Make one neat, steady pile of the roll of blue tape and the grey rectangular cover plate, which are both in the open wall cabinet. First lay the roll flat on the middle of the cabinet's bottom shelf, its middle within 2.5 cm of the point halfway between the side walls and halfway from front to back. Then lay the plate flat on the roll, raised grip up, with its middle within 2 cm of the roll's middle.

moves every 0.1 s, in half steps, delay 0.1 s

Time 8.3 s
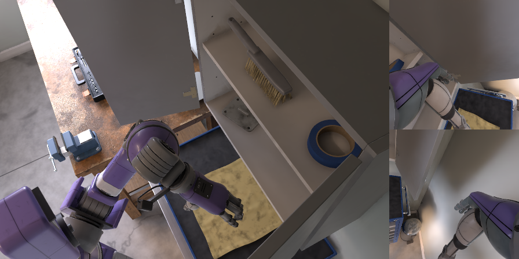C558 R441701227500600500595500469096t515488623i521606624m504606625r487607622e366696202 L492695312500600500405500531096t515512623i521394624m504394625r487393622e447701366

hold
Lm500502500
Li498500500m500519499r500511501
Li496500500m500544485r500542494
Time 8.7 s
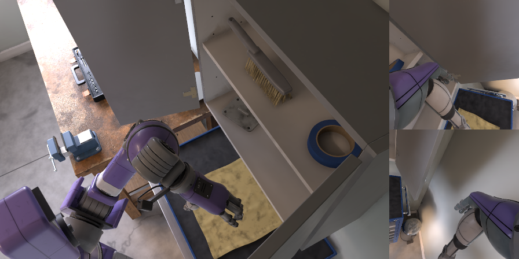C558 R442701227500600500595500469096t515488623i521606624m504606625r487607622e366696202 L492695312500600500405500531096t515512623i521394624m504399625r488396622e447701366

Li495500500m502555462r502563467
Lm502541456r503551448
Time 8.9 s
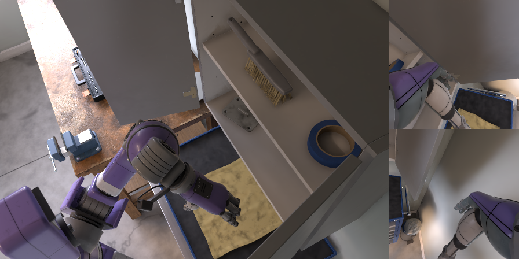C558 R442701227500600500595500469096t515488623i521606624m504606625r487607622e366696202 L492695312500600500405500531081t515512623i517394624m504439609r488437614e447701366

Li498500500m502518469r503524456
Lr501504478
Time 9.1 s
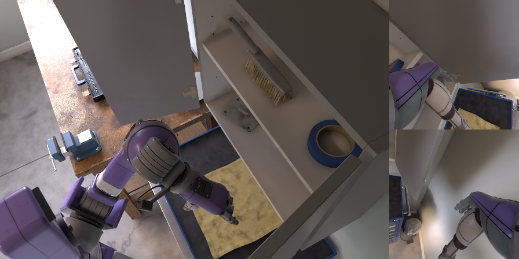C558 R442701227500600500595500469096t515488623i521606624m504606625r487607622e366696202 L492695312500600500405500531072t515512623i516396624m506456582r490460575e447701366

Lm500501494r500501493
Li500501500m500500495r500499495
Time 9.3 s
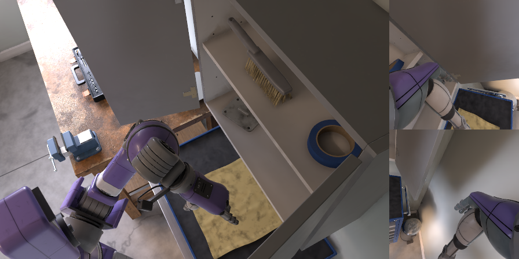C558 R442701227500600500595500469096t515488623i521606624m504606625r487607622e366696202 L492695312500600500405500531072t515512623i516395624m506456578r490461569e447701366

L505496504503502497500t500494501i500506501r500499497
L511488512509502492500t500489501i500511501
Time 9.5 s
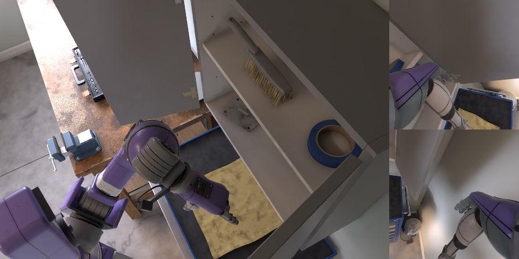C558 R442701227500600500595500469096t515488623i521606624m504606625r487607622e366696202 L492695312501600501405501532069t515511623i516397624m506456575r490460566e447701366

L518480519515504484500t500488501i500515501
L522474523521506481500t500487500i500514500
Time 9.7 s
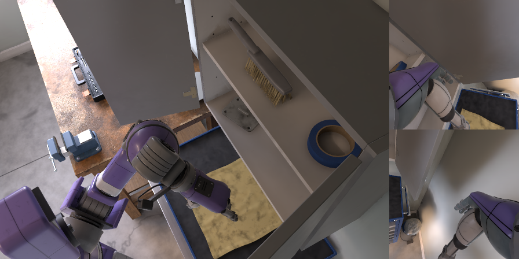C558 R442701227500600500595500469096t515488623i521606624m504606625r487607622e366696202 L494693314506600506406504533056t515502624i516406625m506456574r490460566e446700365

L527468527523508478500t500487500i500513500
L530466529524508476500t500487500i500513500
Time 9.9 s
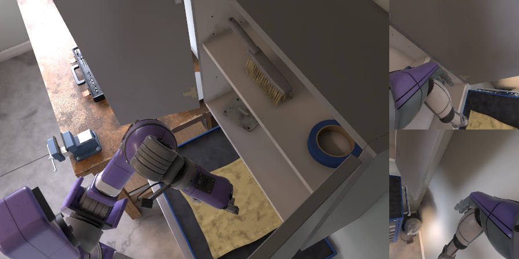C558 R441701227500600500595500469096t515488623i521606624m504606625r487607622e366696202 L497690317514598513407508536044t515495624i516415625m506456574r490460566e445699364

L533466532527508473500t500487500i500506500
L535466533527510473500t500490500i500505500
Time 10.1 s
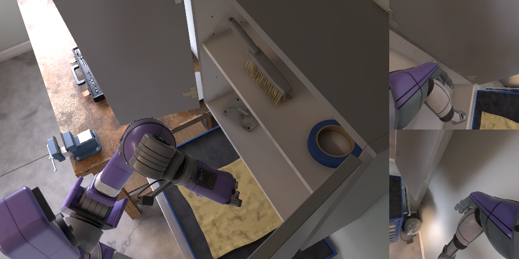C558 R442701227500600500595500469096t515488623i521606624m504606625r487607622e366696202 L501686321523595522409513540033t515487624i516422625m506456574r490460566e444698363

L532466533527510473500t500497500i500504500
L532466533527508473500t500498500
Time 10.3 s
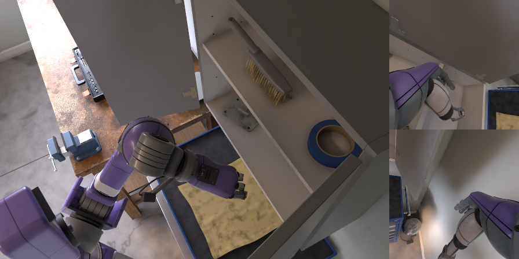C558 R442701227500600500595500469096t515488623i521606624m504606625r487607622e366696202 L505682324533590530412517545027t515482624i516424625m506456574r490460566e444698364

L532466533527508473500t500498500i500503500e508510506
L533468532527510473500t501488498i501511498m500500498r500500498e518518507
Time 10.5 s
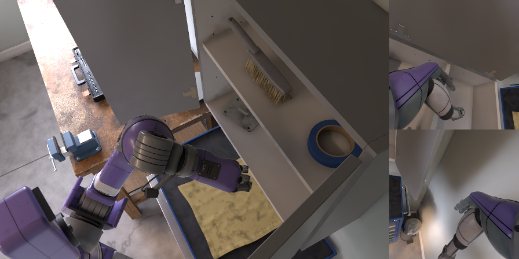C558 R441701227500600500595500469096t515488623i521606624m504606625r487607622e366696202 L509678328542583537416521549026t515482624i516426625m506456574r490460566e444698364

L535470533527510473500t500498500i500503500m501500500r500500499e522522510
L532468533526508474500t500502500i499497500m500500501r500500501e520520511
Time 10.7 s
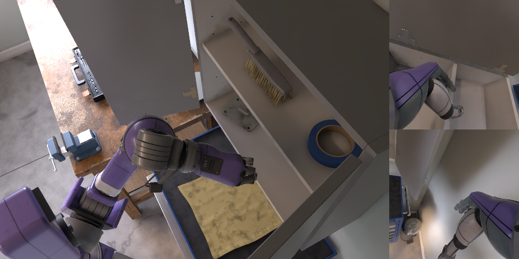C558 R442701227500600500595500469096t515488623i521606624m504606625r487607622e366696202 L513675332551574543420524555016t516475624i516432624m506456573r490460565e446701365

L535470536526508474500i499494501r500500501e517520514
L541474535524508476500e518524512
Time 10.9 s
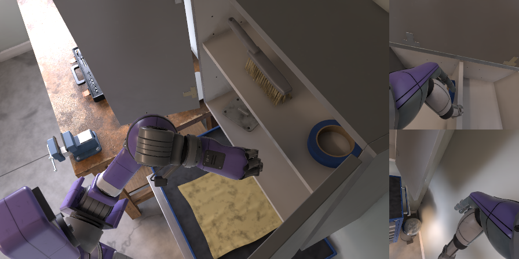C558 R441700227500600500595500469096t515488623i521606624m504606625r487607622e366696202 L517671336559565548424526559024t515480624i515427625m506456574r490460566e448703366

L552482537522506479500e520524511
L567490541517504483500
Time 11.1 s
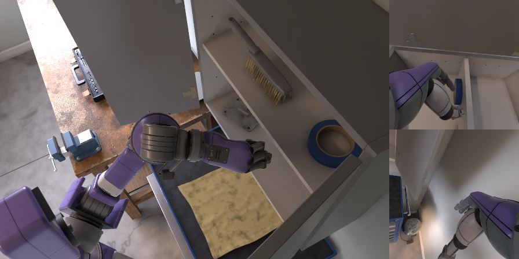C558 R441701227500600500595500469096t515488623i521606624m504606625r487607622e366696202 L522668340565556551427527563025t515481624i515426625m506456575r490460566e450705367

L573498540512504489500
L574502539508504491500
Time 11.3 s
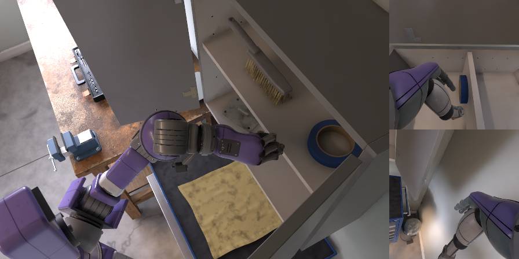C558 R442701227500600500595500469096t515488623i521606624m504606625r487607622e366696202 L530668344568551553429527565025t515481624i515426625m506456575r490460566e452707368

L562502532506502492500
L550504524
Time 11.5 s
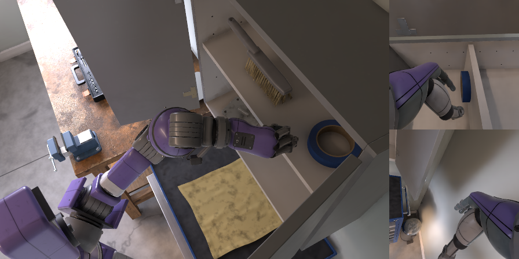C558 R442701227500600500595500469096t515488623i521606624m504606625r487607622e366696202 L537668348570548553430527566025t515481624i515426625m506456575r490460566e453708367

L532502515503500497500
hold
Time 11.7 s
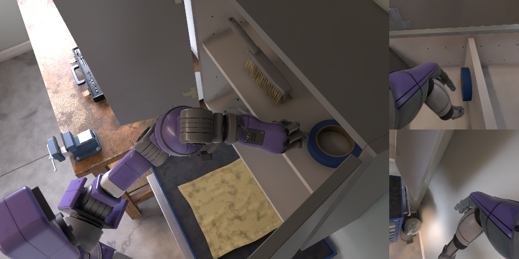C558 R442701227500600500595500469096t515488623i521606624m504606625r487607622e366696202 L541668350570547553431527567025t515481624i515426625m506456575r490460566e454708366

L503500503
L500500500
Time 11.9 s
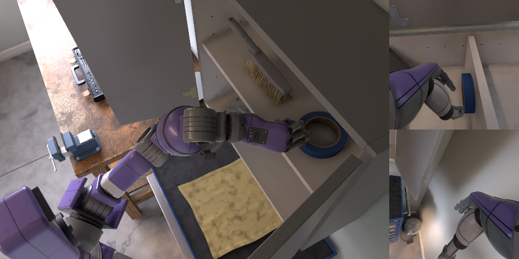C558 R442701227500600500595500469096t515488623i521606624m504606625r487607622e366696202 L541668350570547554431527567025t515481624i515426625m506456575r490460566e454708366

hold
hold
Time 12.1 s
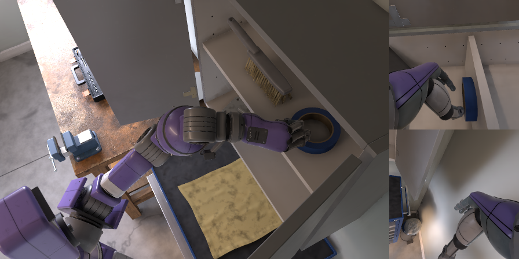C558 R441701227500600500595500469096t515488623i521606624m504606625r487607622e366696202 L541668350570547554431528567025t515481624i515426625m506456575r490460566e454708366

L502500507498506499500
L503500512497514500500
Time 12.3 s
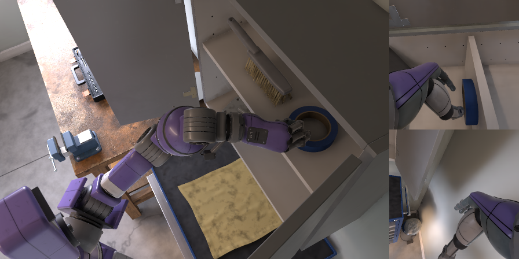C558 R442701227500600500595500469096t515488623i521606624m504606625r487607622e366696202 L541668350571547552432528568025t515481624i515426625m506456575r490460566e454709366

L505502519496518502500
L505502522493522502500
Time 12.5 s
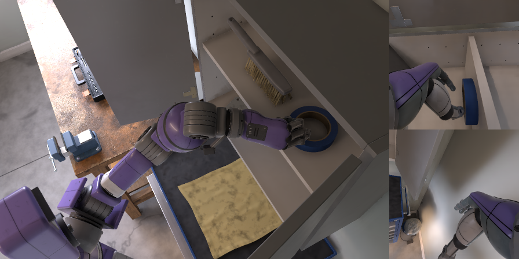C558 R441701227500600500595500469096t515488623i521606624m504606625r487607622e366696202 L542668352574548547436528572025t515481624i515426625m506456575r490460566e454709368

L506502525492524504500
L506502528492526504500
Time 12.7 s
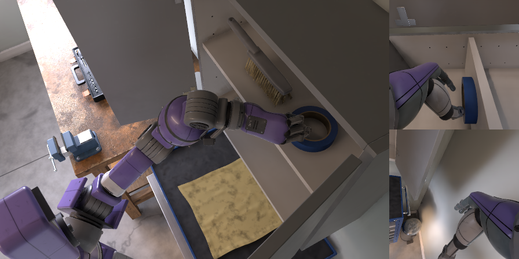C558 R442701227500600500595500469096t515488623i521606624m504606625r487607622e366696202 L543669354577550539442530576025t515481624i515426625m506456575r490460566e454710369

L505504532493526502500
L504508539494520501500
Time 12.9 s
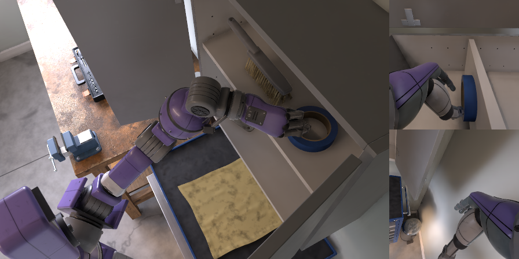C558 R441701227500600500595500469096t515488623i521606624m504606625r487607622e366696202 L543669357580552530450531580024t515480624i515426625m506456575r490460566e453710370

L504514547496512502500
L505516545
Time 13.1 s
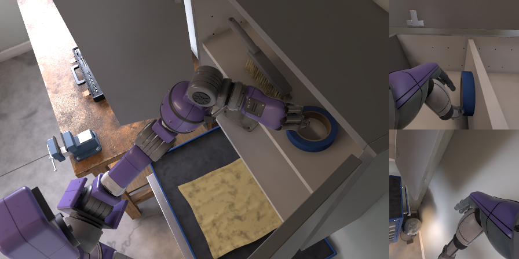C558 R442701227500600500595500469096t515488623i521606624m504606625r487607622e366696202 L544671362581552525453532582025t515481624i515426625m506456575r490460566e453710372

L509520528
L512522510
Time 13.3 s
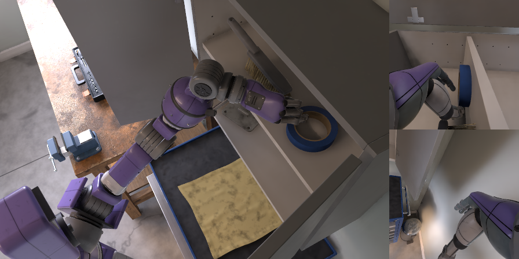C558 R441701227500600500595500469096t515488623i521606624m504606625r487607622e366696202 L545673365581553525454532583025t515481624i515426625m506456575r490460566e453712373

L514518501
L511512499
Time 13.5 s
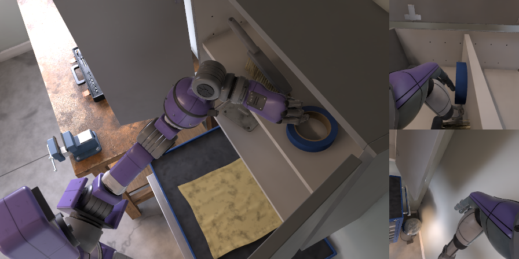C558 R442701227500600500595500469096t515488623i521606624m504606625r487607622e366696202 L546675365581553525454532582025t515481624i515426625m506456575r490460566e454713374

hold
L500504500
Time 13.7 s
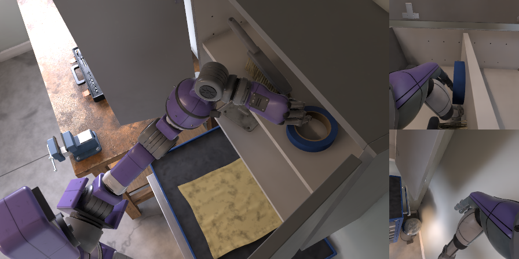C558 R442701227500600500595500469096t515488623i521606624m504606625r487607622e366696202 L547675365581553525454532582025t515481624i515426625m506456575r490460566e454714374

hold
hold
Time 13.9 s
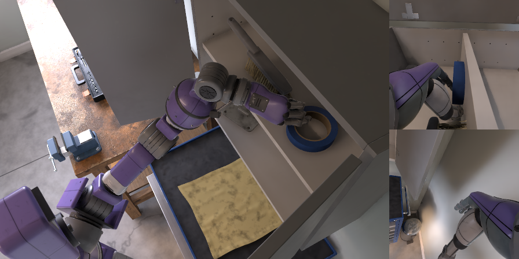C558 R441701227500600500595500469096t515488623i521606624m504606625r487607622e366696202 L546675365581553525454532582024t514480624i515426625m506456575r490460566e454714375

Lt501498501i500502500
Lt501495500i500505500
Lt501495500
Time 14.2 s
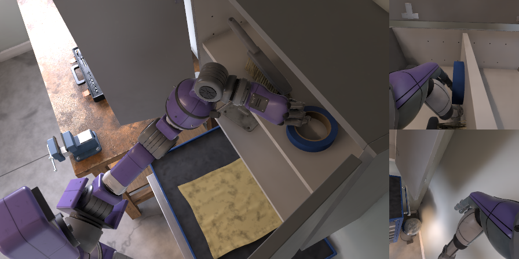C558 R441701227500600500595500469096t515488623i521606624m504606625r487607622e366696202 L546675365581553525453532582022t514479624i515428625m506456575r490460566e454714375

Lt501495500i499505500
Lt501496500i500505500
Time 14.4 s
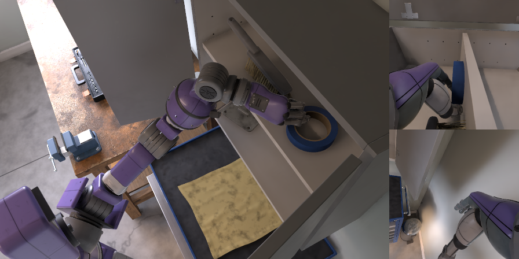C558 R442701227500600500595500469096t515488623i521606624m504606625r487607622e366696202 L547676365581553525453532582017t514475624i515431625m506456575r490460566e454714375

Lt501497500i500505500
Lt500496500i500505500
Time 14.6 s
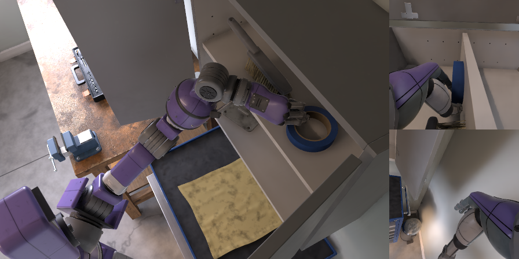C558 R442701227500600500595500469096t515488623i521606624m504606625r487607622e366696202 L547676365581553525454532582013t515473624i515434625m506456575r490460566e454714375

Lt500496500i500505500
Lt500496500i500505500
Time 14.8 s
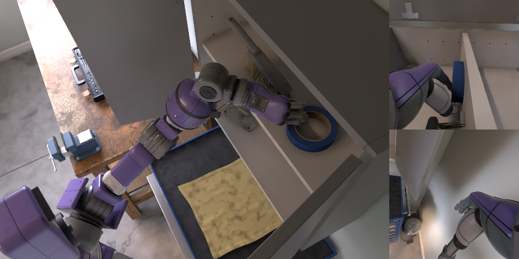C558 R441701227500600500595500469096t515488623i521606624m504606625r487607622e366696202 L547676365581553525454532582010t515471624i515436626m506456575r490460566e454714375

Lt500496500i500506500
Lt500499500i500501500
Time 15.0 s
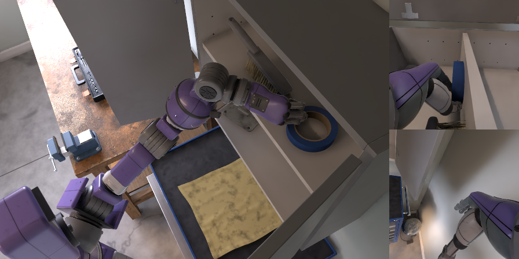C558 R442701227500600500595500469096t515488623i521606624m504606625r487607622e366696202 L547676365581553525454532582008t515470624i515438626m506456575r490460566e454714375

Lt501488497i502513496m500500498r500500499
Lt503476491i505524489m500500497r500500497
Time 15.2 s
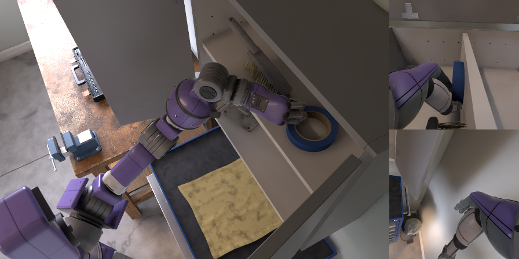C558 R441701227500600500595500469096t515488623i521606624m504606625r487607622e366696202 L547676365581553525454532582007t515469624i515439626m506456574r490460566e454714375

Lt505466484i507533482
Li506531484m500500497r500500497
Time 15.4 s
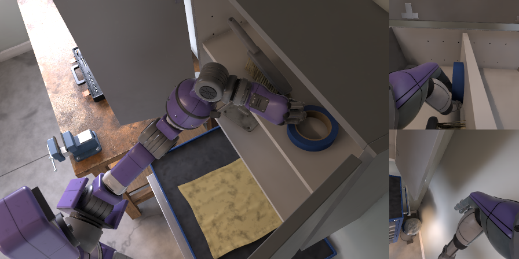C558 R442701227500600500595500469096t515488623i521606624m504606625r487607622e366696202 L547676365581553525454532582004t515467624i516441625m506456572r490460564e454714375

L494494501t505467485i507532484m500500497r500500497
L488486503i506532483m500500497
